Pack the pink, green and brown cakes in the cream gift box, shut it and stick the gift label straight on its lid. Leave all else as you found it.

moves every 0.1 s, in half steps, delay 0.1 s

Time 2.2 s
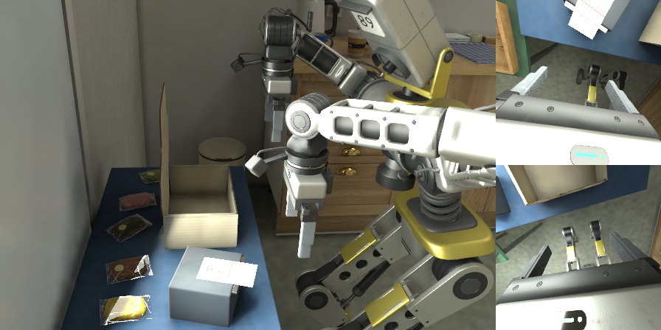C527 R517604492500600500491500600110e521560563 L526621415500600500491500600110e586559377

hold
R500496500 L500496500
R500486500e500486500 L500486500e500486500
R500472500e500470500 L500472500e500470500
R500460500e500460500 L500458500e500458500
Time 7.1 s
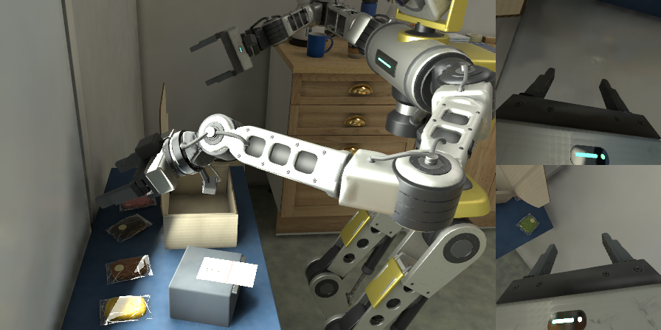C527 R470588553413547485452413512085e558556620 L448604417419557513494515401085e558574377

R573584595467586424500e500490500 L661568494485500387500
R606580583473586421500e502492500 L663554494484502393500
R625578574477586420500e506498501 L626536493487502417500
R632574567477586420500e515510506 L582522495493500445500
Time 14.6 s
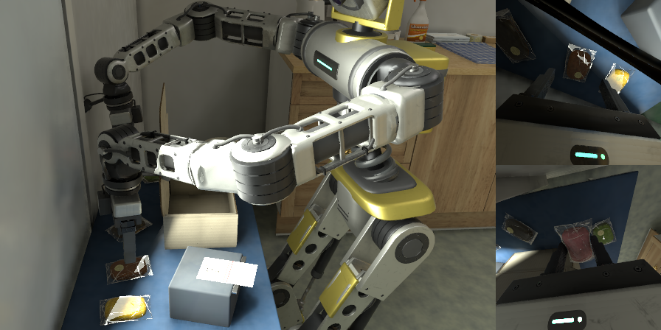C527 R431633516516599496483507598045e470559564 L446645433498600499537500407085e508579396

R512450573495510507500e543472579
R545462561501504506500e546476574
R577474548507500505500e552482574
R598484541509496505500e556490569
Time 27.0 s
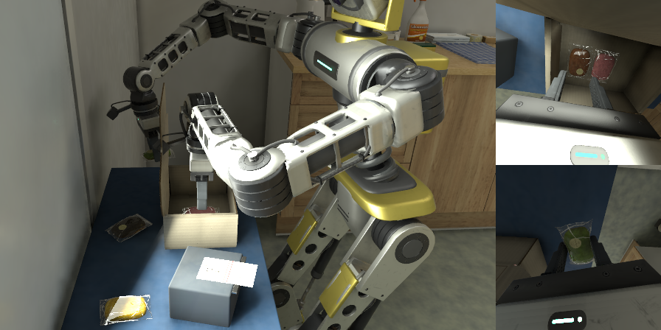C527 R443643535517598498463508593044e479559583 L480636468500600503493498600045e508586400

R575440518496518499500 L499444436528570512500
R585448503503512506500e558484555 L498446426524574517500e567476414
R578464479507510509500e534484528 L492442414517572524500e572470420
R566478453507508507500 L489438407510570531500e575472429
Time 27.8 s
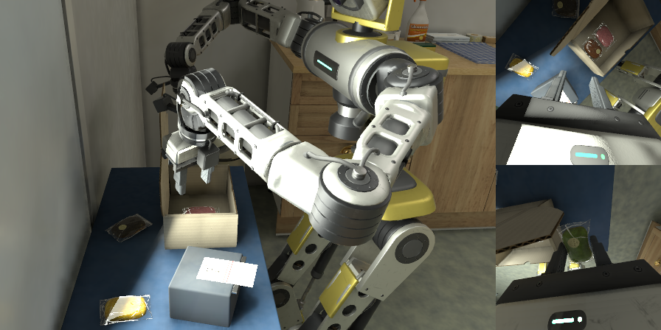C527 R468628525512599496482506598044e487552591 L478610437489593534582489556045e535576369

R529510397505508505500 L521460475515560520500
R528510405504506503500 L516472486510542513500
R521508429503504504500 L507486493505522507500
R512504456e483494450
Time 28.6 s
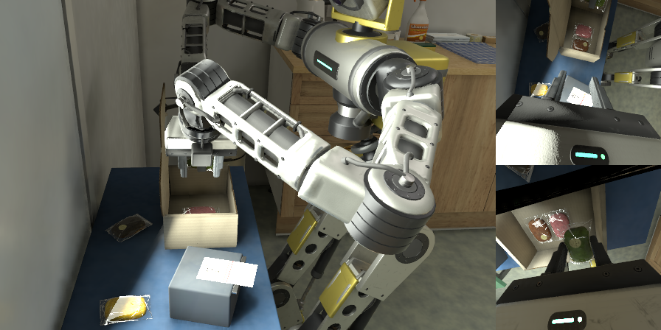C527 R476631497507600501488500599044e471549563 L482600430493587550599501512045e543575365

hold
hold
hold
R500512500
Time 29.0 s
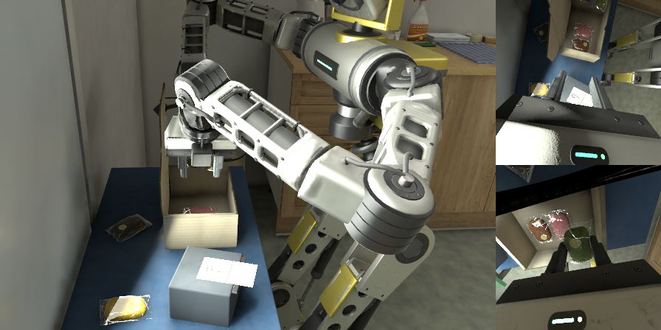C527 R476631497507600501488500599044e471549564 L482600430493587550599500512045e543575365

R500528498
R500552500
R500572500
R500584502
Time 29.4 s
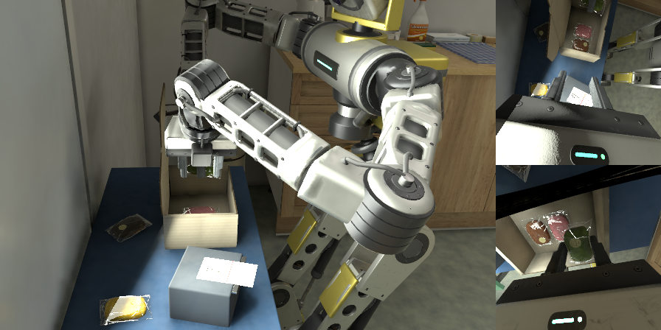C527 R476637497507600501488500599044e470553562 L482600430493587550599500512045e543575365

R500582500e491542481
R500566500e494530483
R500546500
R500524498
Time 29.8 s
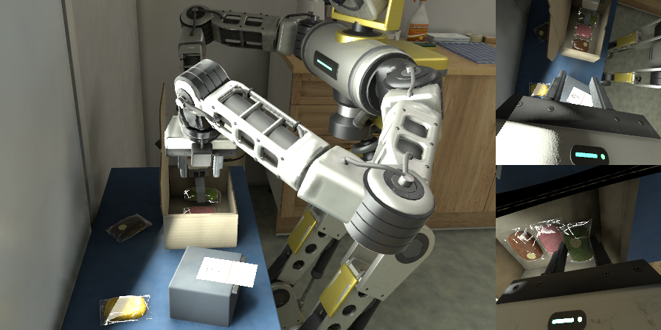C527 R476654497507600501488500599044e468561558 L482600430493587549599500512045e543575365

R500510500500500500521
hold
hold
hold
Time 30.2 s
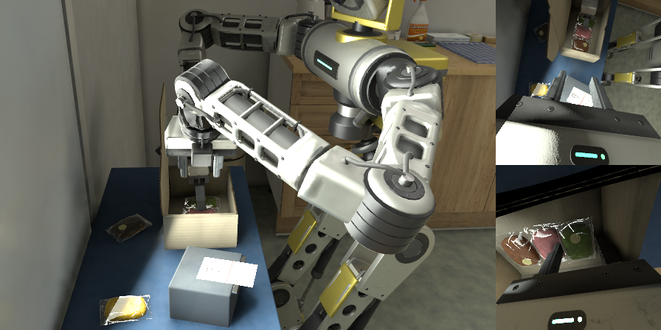C527 R476657497507600501488500599064e468563557 L482600430493587550599501512045e543575365

hold
R500494500
R500482500
R500454500
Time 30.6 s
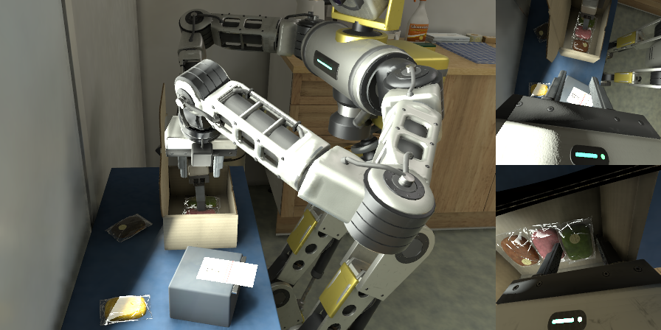C527 R476656497507600501488500599064e468563558 L482600430493587550599500512045e543575365

R500428500
R500414500
R500414500
R500434500e510458511
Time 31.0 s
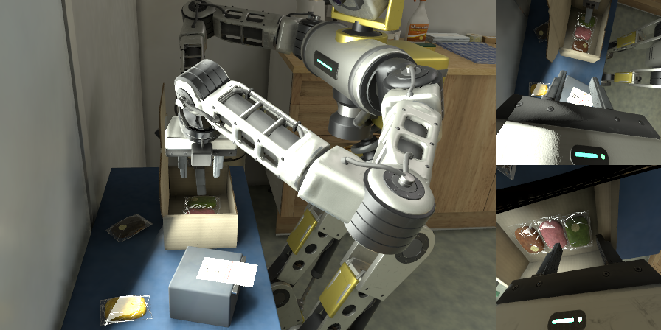C527 R476643497507600501488500599065e469556561 L482600430493587550599500512045e543575365

R500458500
R500482500 L500500500
R500494500
hold
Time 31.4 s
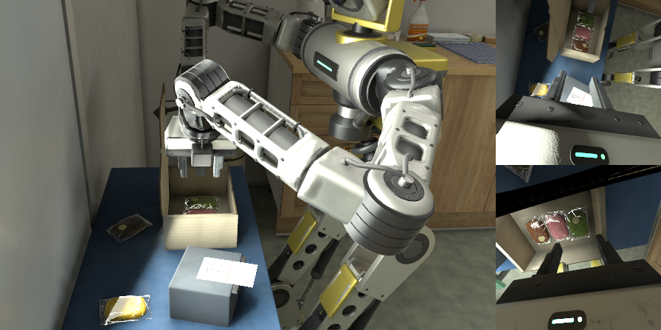C527 R476633497507600501488500599065e471550563 L482600430493587550599500512045e543575365

hold
hold
hold
hold
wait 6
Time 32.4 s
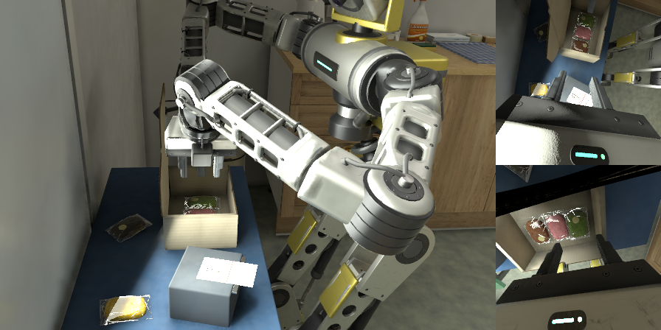C527 R476633497507600501488500599065e471550563 L482600430493587550599500512045e543575365

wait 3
B495500498
B483500492
B468500484
L504498501500500500500 B454501478
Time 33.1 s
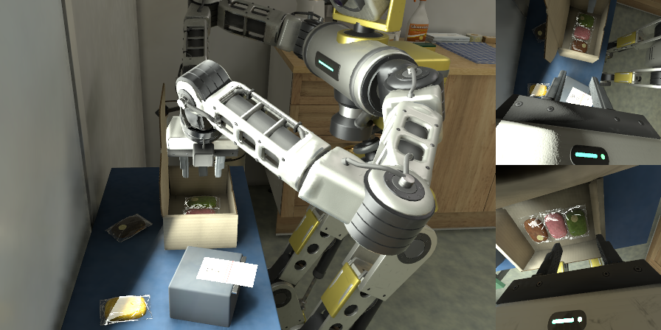C527 R478633498507600501489500599065e474550565 L484601431494587550599500511045e545575366

L502498502 B446501474
B443502473
B447501475
R500500500 B455501479
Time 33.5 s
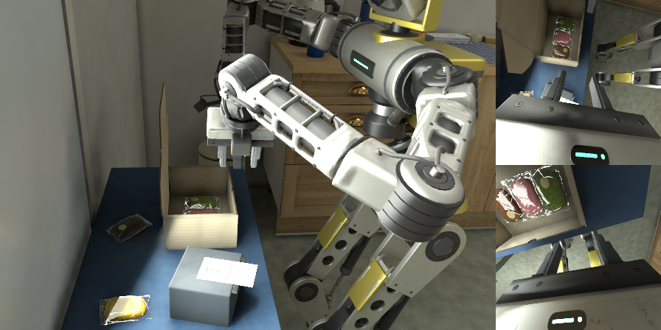C527 R501633510507600500496500600065e501550576 L501600443498587550600500504045e556575373

B468501485
L498502498 B484501492
hold
hold
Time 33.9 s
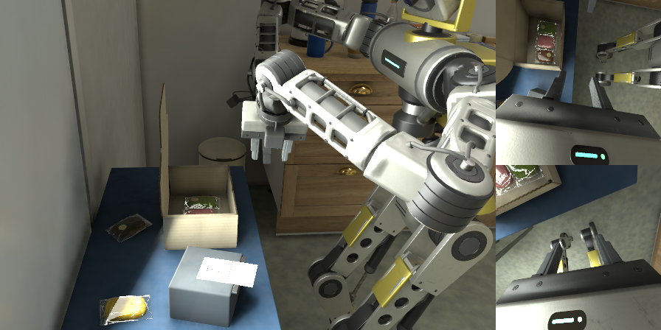C527 R517633517507600500501500600065e520550583 L514600449500587550600500499045e565575377

hold
hold
hold
hold
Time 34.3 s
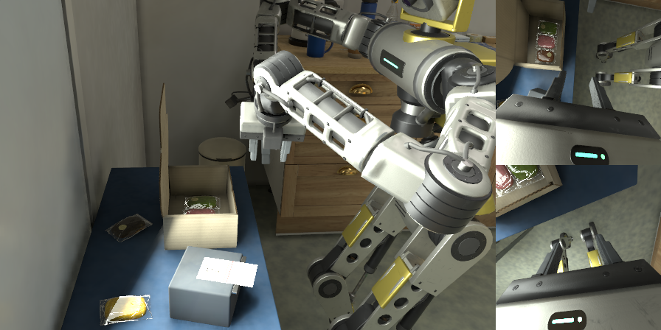C527 R516633516507600500500500600065e519550582 L513600449500587550600500499045e565575377

R486490500498490502481 L485502492
R466478501496478503500 L465506482502498500500
R436462501495462505500 L437512466506496501500
R411448502493448507500 L413518453508494501500
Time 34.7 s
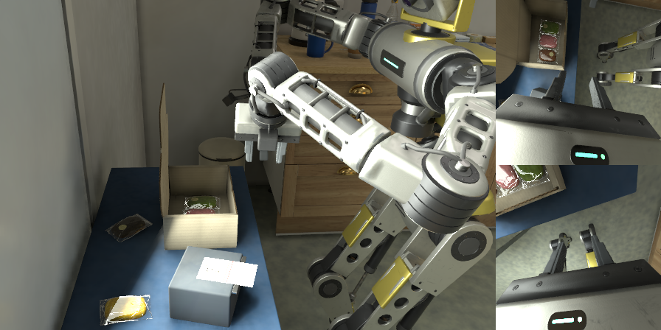C527 R512631516506600499493501600046e519549583 L510601447500586551600500500045e564575378

R398438504491438509500 L396522447508492501500
R394436506489434510500e504488503 L390526448506490503500
R392440510487434512500e502492500 L389528452506490503500
R391442515487436512500e497500494 L390530460506490503500
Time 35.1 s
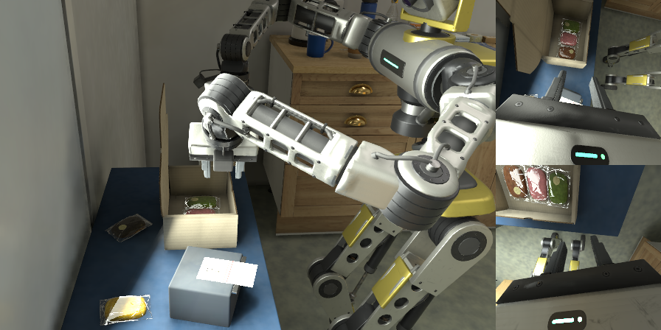C527 R492618517501600494452506588046e521547585 L489605437497583556600500505045e556578383

R390444519489438512500e492504487 L397528482510490501500
R392448519489438512500e487506476 L411524500512492500500
R401460517487436510500 L441516508510496501500
R415478513489432510500 L469508510506498501500
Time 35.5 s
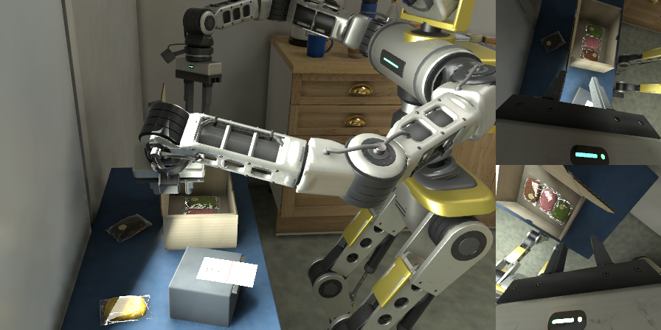C527 R469606521498599485418507557046e519548582 L468611433493578562599500511045e543577396

R436506507489426512500 L487500506
R455528498492424513500
R473534498493438511500
R486524498495458507500
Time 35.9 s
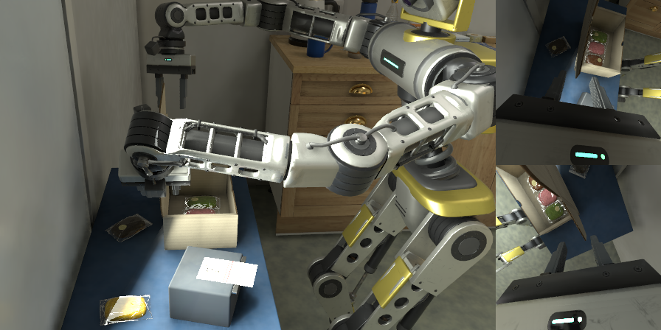C527 R454606523502597477400503507046e515554574 L464612434493577564599500512045e539577401

R494512499499480504500 L500500500
hold
hold
hold
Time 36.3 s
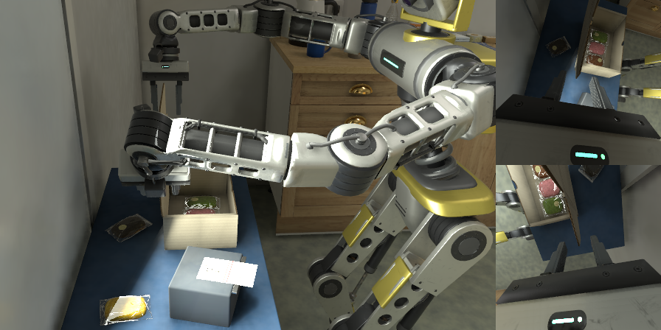C527 R452609523503597476401500488046e514557571 L463612434492577564599500512045e539577401

hold
hold
hold
L498500500
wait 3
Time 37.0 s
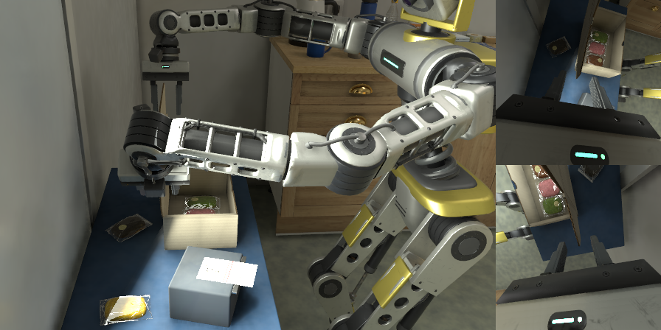C527 R452609523503597476401500488046e514557571 L463612434492577564599500512045e539576401

R500506498 L500504502
R501514496e500498498 L499510508
R501528494 L498522516
R501536492 L497530525
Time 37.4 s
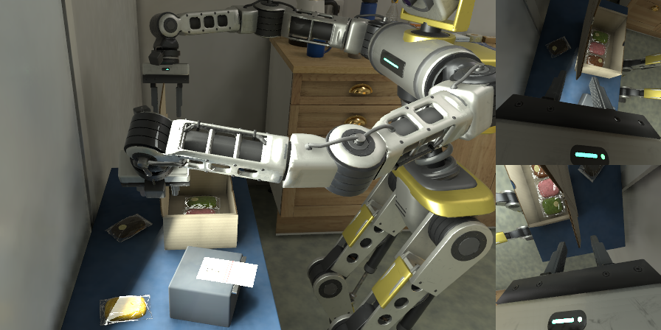C527 R453611522503597476401500488046e514557571 L463614435492577564599500512045e539577401

R503538492500502500500 L497530525
R503534492 L497526523
R501522494 L498518514
R499512496500500500460 L499508508500498502460
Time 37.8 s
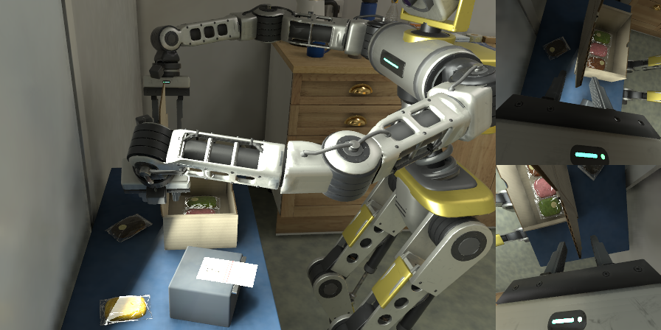C527 R453619520503597476401500489046e513560571 L463620440492577564599500512045e539580403

R500502500500500500460 L500502502500498502460
R500500500500500500463 L500500500500500500472
hold
hold
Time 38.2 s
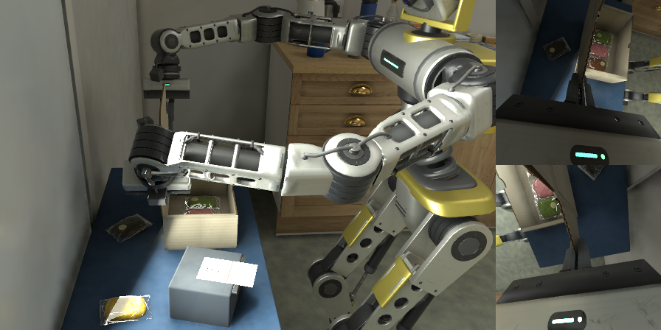C527 R453620520503597476401500489002e513561570 L462620441492577564599500513003e539581403

L500500500
hold
hold
R500498500500502500500 L500500500500498500500
R504498499500508500500 L502500500500494500500
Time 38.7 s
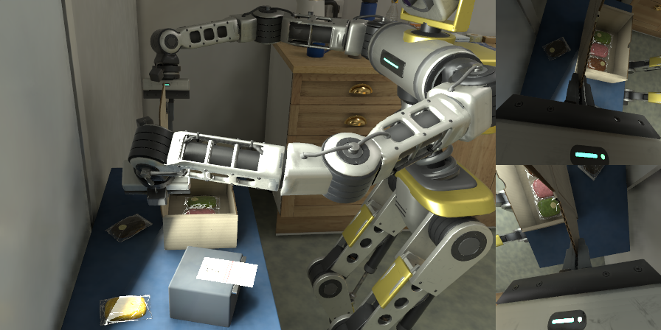C527 R453620520503597476401500489002e513561570 L462620441492577564599500513002e539581403

R508500499500516500500 L506500501500484500500
R516500498500532500500 L515500504500468500500e545514445
R524498497500546500500 L521500509500452500500
R529500494500560500500e516480540 L528502514500438500500
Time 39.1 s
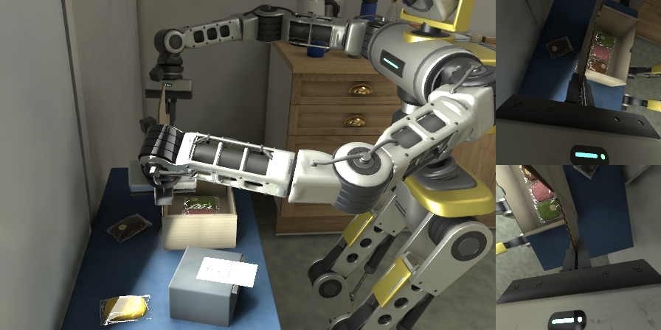C527 R454620520499597476400500502002e514560574 L464620441484577562597500525002e544583397

R533500490500570500500e514474532 L529502518500430500500
R532498486500572500500e513474524 L529502522500430498500
R530500484500572498500e507476509 L526502527500430498500e526512484
R525500478500572498500e501476496 L522502531500430498500e507524505
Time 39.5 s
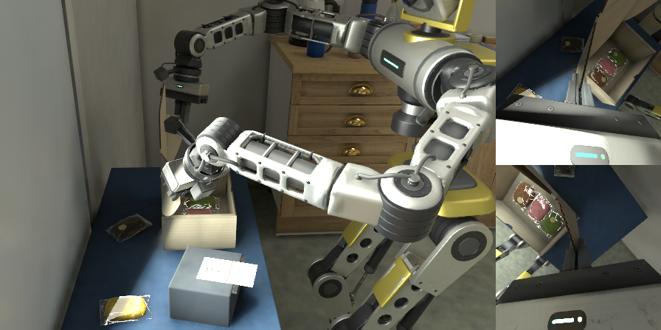C527 R461620518487597478412499548002e518556581 L469620444455576547573501568002e557585384

R523498475500574500500e498474484 L516502532500428498500
R520498471500574500500 L511502535500428498500
R516500468500574500500 L507502535500426498500
R512500468500568500500 L504502532500432500500
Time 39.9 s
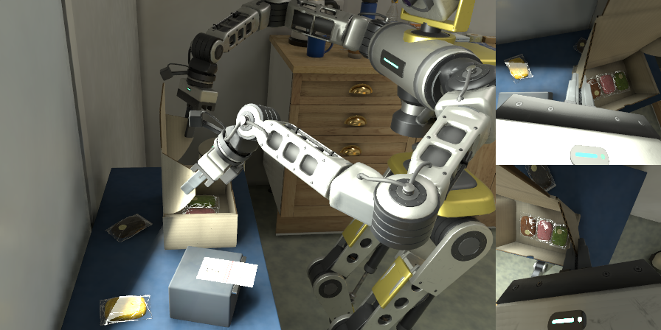C527 R466620513478597488450500586002e517550579 L473620450438576518528500596002e556590388

R508500473498560502500 L502504528500440502500
R512506482497542510500e497484478 L505510522499458510500
R515514492495522525500 L512518513499478522500
R522524499495508539500 L521526505495492537500
